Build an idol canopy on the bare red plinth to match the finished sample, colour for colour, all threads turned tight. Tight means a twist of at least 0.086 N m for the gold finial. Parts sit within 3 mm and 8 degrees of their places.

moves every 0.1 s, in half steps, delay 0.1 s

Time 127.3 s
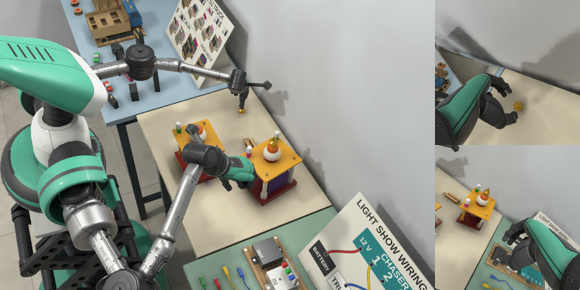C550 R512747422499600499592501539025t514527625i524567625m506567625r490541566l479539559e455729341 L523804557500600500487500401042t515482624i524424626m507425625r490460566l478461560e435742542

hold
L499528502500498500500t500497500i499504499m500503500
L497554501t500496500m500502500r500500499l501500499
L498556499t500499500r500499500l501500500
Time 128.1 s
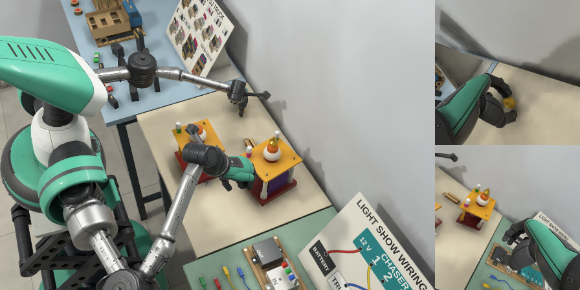C550 R512747422499600499592501539025t514527625i524567625m506567625r490541566l479539559e455729341 L522815557499600500488500401033t515477624i523429625m507429625r490460565l479461559e436748539

Lt500502501i500499501m500499501r500500501l500500501
Lt500499500i500501500m500502500
Lt500496500i500504500m500505500
Li500505500
Lm500505500
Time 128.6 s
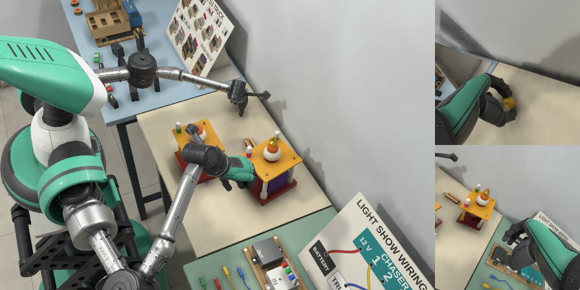C550 R512747422499600499592501539025t514527625i524567625m506567625r490541566l479539559e455729341 L522815557499600500488500401028t515475624i523431625m507432625r490460566l479461560e436748539

Lt500496500i500505500m500505500
Li500505500m500505500
Lt500496500i500505500m500502500
Lt500499500i500501500
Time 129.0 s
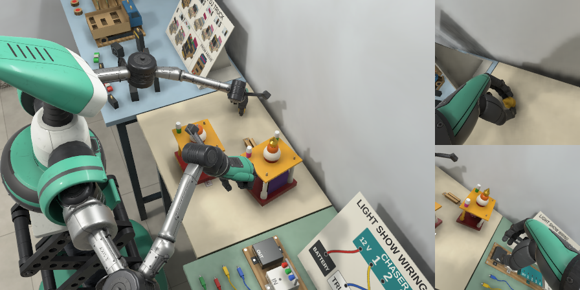C550 R512747422499600499592501539025t514527625i524567625m506567625r490541566l479539559e455729341 L522815557499600500488500401021t515473624i524436626m507436626r490460566l479461560e436748539

Lt500492498i500503499m500503498r500500499l500500499
Lt501486496i499506498m499507497r500500497l501500497
L498498499t501482494i499508497m499508496
L498478499500496500500t501484495m499508497r500500497
L499452497500490500500t501484495i499509497m500509497r500500497l501500497
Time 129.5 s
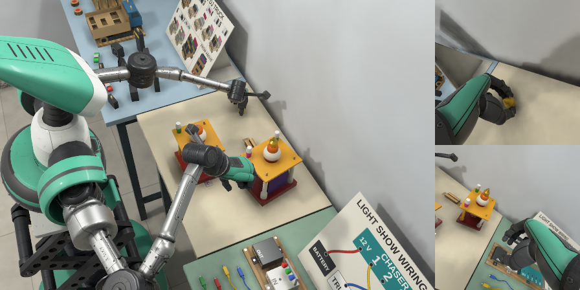C550 R512747422499600499592501539025t514527625i524567625m506567625r490541566l479539559e455729341 L522815557499600500488500401018t516470624i524437625m506437625r490460564l479461558e436748539

L493428489500482500500
L487416476500474500500r500500497e510458497
L477412462499470502500r500500497l500500498
L468416446499468502500
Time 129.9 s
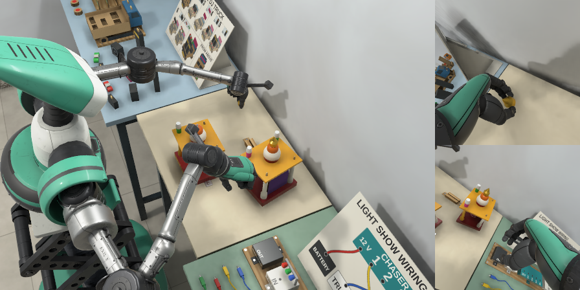C550 R512747422499600499592501539025t514527625i524567625m506567625r490541566l479539559e455729341 L521801555500600500501500400017t516470624i524437625m506437625r490460561l479461555e437742539

L460426435499466502500r500499497l500500498
L452438426499466502500e505470493
L451446417499468502500e503452491
L450448414499468502500r499499499l500499499e504424482
